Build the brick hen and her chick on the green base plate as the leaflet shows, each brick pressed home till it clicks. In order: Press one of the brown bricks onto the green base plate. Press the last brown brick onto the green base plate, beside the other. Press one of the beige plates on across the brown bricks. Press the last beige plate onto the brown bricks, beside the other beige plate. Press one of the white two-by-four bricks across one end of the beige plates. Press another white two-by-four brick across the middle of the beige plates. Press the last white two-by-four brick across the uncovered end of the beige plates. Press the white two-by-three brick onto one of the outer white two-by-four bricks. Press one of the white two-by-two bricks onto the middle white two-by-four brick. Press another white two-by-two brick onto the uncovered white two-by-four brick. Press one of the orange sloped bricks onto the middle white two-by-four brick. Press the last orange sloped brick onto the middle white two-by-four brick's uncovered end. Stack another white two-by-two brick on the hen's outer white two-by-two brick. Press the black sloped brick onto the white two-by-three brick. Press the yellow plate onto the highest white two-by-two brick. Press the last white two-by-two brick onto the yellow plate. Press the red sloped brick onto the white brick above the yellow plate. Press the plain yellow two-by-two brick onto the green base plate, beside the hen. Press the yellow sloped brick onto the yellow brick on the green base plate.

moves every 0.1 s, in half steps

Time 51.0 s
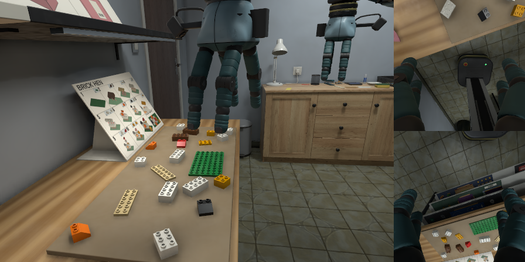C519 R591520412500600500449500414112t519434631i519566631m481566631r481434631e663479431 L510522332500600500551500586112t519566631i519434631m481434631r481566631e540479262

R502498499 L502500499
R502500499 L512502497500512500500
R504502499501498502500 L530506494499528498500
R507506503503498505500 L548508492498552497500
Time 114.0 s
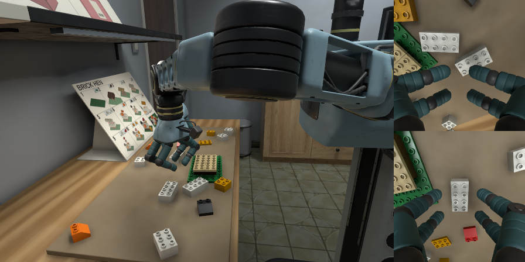C519 R481572430500600500405500530047t518469631i519532631m481531631r481468631e533512486 L483572384500600500437500422020t519518609i519482609m481482609r481518609e516504316

L478500478500420500500
L481500479500438500500e504496495
L483500482500456500500
L489500488498476501500
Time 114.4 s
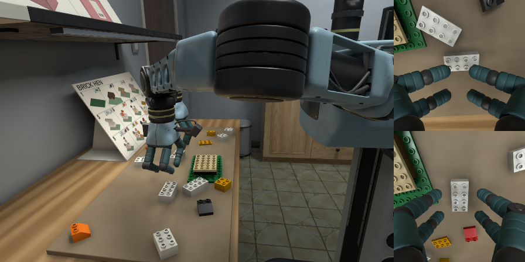C519 R481572430500600500405500530047t518469631i519532631m481531631r481468631e533512486 L479572380501600500474501403020t519518609i519482609m481482609r481518609e517504314

L497500495498490501500
hold
hold
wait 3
R502500503 L502498503
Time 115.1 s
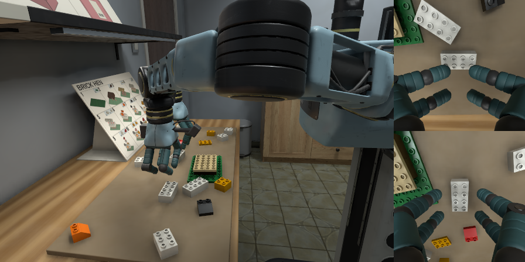C519 R481572430500600500405500530047t518469631i519532631m481531631r481468631e533512486 L478572379500600500479500402020t519518609i519482609m481482609r481518609e517504314

hold
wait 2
L503498501
hold
R503510505
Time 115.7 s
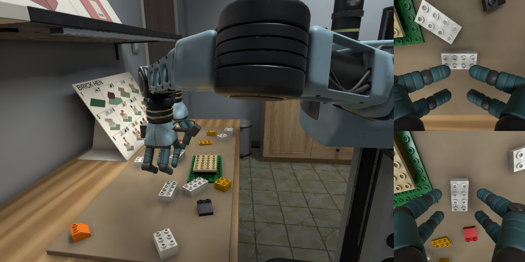C519 R481572430500600500405500530047t518469631i519532631m481531631r481468631e533512487 L478572380500600500479500402020t519518609i519482609m481482609r481518609e517504315

R506532508
R505550511
R506556508
R503544505
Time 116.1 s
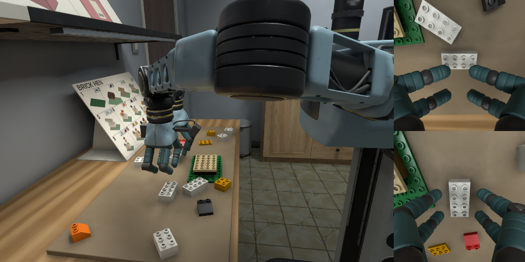C519 R481579432500600500405500530047t518469631i519532631m481531631r481468631e533515488 L478572380500600500479500402020t519518609i519482609m481482609r481518609e517504315

hold
R503508501
hold
hold
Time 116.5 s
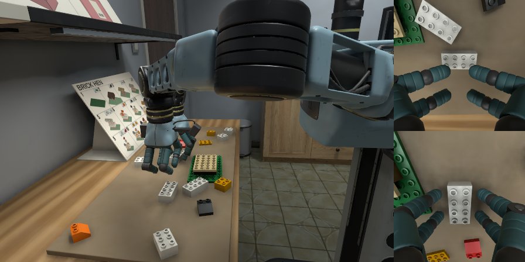C519 R482583432500600500405500530047t518469631i519532631m481531631r481468631e533517488 L478572380500600500479500402020t519518609i519482609m481482609r481518609e517504315

Rt500512500i500488500m500488500r500512500
hold
Rt500508500i500491500m500491500r500509500
Rt500512496i500481494m500481494r500519494
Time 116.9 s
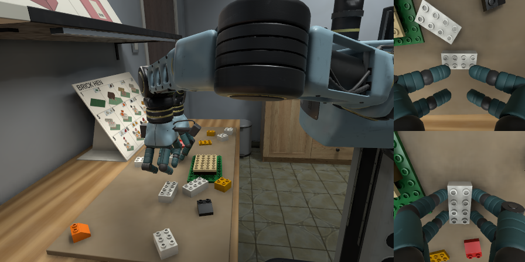C519 R481583432500600500405500530029t518478631i519523632m481523631r481477631e533517488 L478572380500600500479500402020t519518609i519482609m481482609r481518609e517504315

Rt500524489i500463480m500464481r500536481
Rt500533481i500452466m500453467r500547467
R503486501500502500500t500530483i500455469m500456470r500544470
R504466499t500529484i500455470r500543471
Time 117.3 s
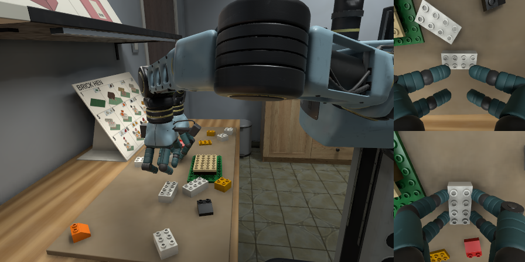C519 R481581432500600500405500531025t518481630i519521631m481521631r481480630e533517488 L478572380500600500479500402020t519518609i519482609m481482609r481518609e517504315

R514446493501520502500
R529436483501550502500t500530484i500454468m500455468r500544470
R545442470501582502500t500530483i500453466m500454467r500545468e504460499
R557456462500606500500e503460493
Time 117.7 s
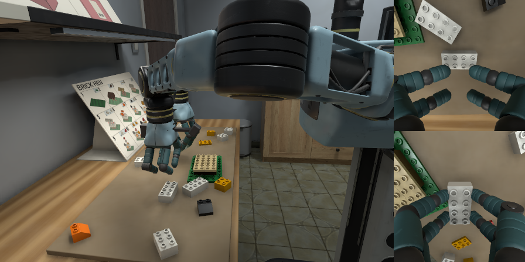C519 R486571428499600500420499560025t518481630i519521631m481521631r481480630e534511488 L478572380500600500479500402020t519518609i519482609m481482609r481518609e517504315

R563472458500616500500e503466493
R563484458500618500500e499476488
R563494461502610499500e499488491
R558504464502596499500t500531483i500453465m500453466r500545467e497494488
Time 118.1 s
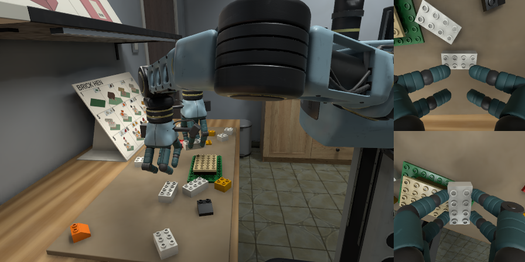C519 R497569421499600502476498597025t518481629i519521631m481521631r481480630e534506487 L478572380500600500479500402020t519518609i519482609m481482609r481518609e517504315

R551512468500576500500e496496486
R542518472500556500500
R533516481500534500500
R519510489499518498500
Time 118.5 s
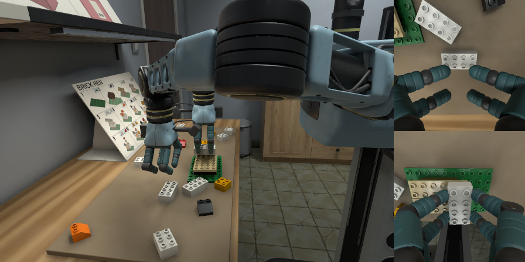C519 R504572416500600502508498600024t518481629i519521631m481521631r481480630e534505485 L478572380500600500479500402020t519518609i519482609m481482609r481518609e517504315

hold
hold
R501498502
hold
Lt500501503i500498503m500499503r500502503
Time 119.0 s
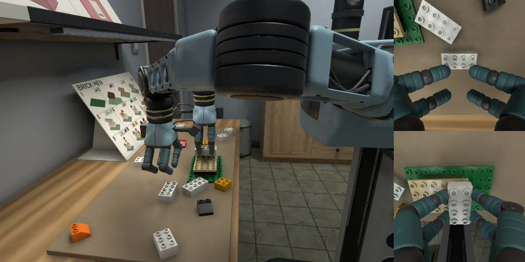C519 R504572416500600502510498599024t518481629i519521631m481521631r481480630e534506485 L478572380500600500479500402020t519518609i519482609m481482609r481518609e517504315

Lt500511513i500488513m500489513r500512513
Lt500527521i500471522m500471522r500529522
Lt500538519i500459519m500459519r500541519
Lt500536510i500463511m500463511r500537511
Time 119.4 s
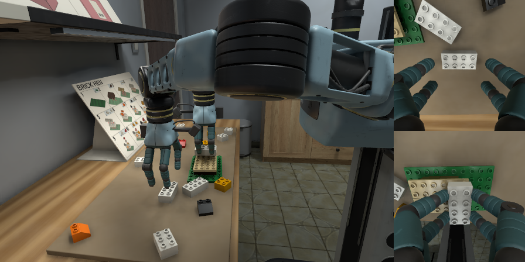C519 R504572416500600502510498599024t518481629i519521631m481521631r481480630e534506485 L478572380500600500479500402082t519550632i519452631m481452631r481548631e517504315

Li500475502m500475502r500525502
Lt500511499
hold
hold
R503502501501498502500 L491508504
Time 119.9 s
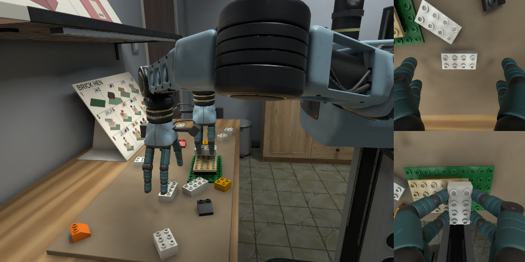C519 R504572416500600502510498599024t518481629i519521631m481521631r481480630e534506485 L478572380500600500479500402112t519566631i519434631m481434631r481566631e517504315

R502506499501496502500 L482520505
R502508499 L480536506
R501508502500498500500 L486544504
R501506502 L495544503
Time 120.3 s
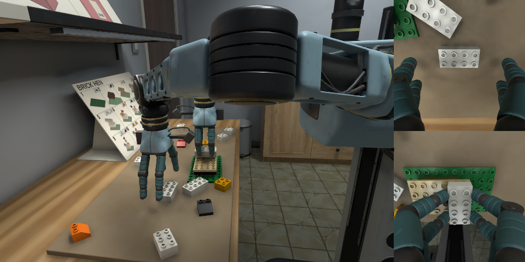C519 R504573416500600502508498600024t518481629i519521631m481521631r481480630e533506485 L475578380501600500479500402112t519566631i519434631m481434631r481566631e515506317

R503508501 L500536500
R503514501 L503522501
R504520502
R504528502t500530484m500453465r500545468
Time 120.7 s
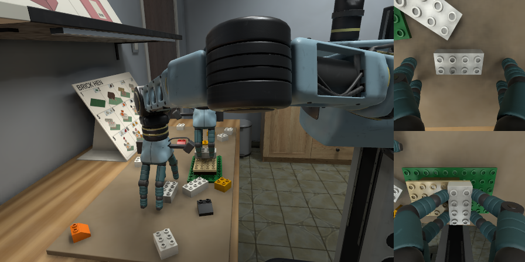C519 R504574416500600502508498600024t518481629i519521631m481521631r481480630e533507484 L475582380500600500479500402112t519566631i519434631m481434631r481566631e514508318

R504536502t500532482i500452465r500546466 L501500502
R504536502
Rt500532481i500452463m500452464r500546465
R504536502t500533481i500451462m500451463r500547464
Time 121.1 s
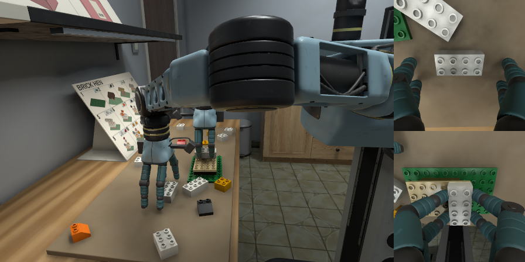C519 R504574416499600502508498600024t518481629i519521631m481521630r481481630e533507484 L475583380500600500479500402112t519566631i519434631m481434631r481566631e514508318

Rt500534480i500450461m500451462r500548463
Rt500535478i500449457m500449458r500549459
Rt500536477i500448455m500449456r500550457
hold
Ri500448454m500448455 L496500501
hold
L496500501
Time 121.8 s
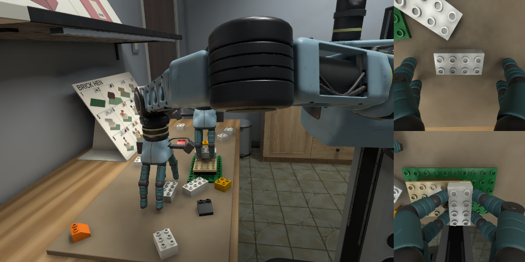C519 R504574416499600502508498600024t518481629i519521630m481521630r481481630e533507484 L475583380500600500479500402112t519566631i519434631m481434631r481566631e514508318

hold
Rt500537476m500448454r500550455
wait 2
R504516502
R507500503
R507498503
